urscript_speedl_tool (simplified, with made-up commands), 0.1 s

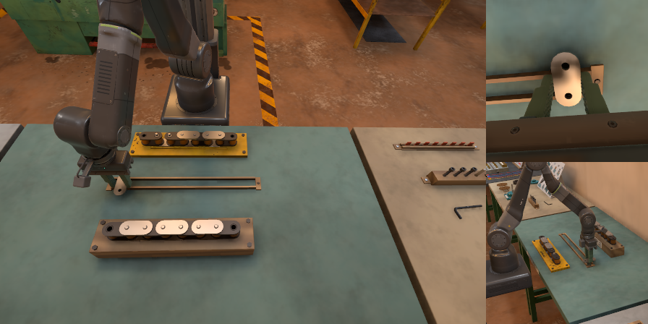R -322 601 362, 0 100 0, -100 0 -3, 32. Base. Camera 626, 4 80 60, 100 -5 0

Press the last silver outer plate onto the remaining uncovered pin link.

speedl(in_tool([-0.014, -0.009, -0.072, 0.00, 0.00, 0.17]), a=5)
rq_move(255)
set_base([0.000, 0.000, 0.00])
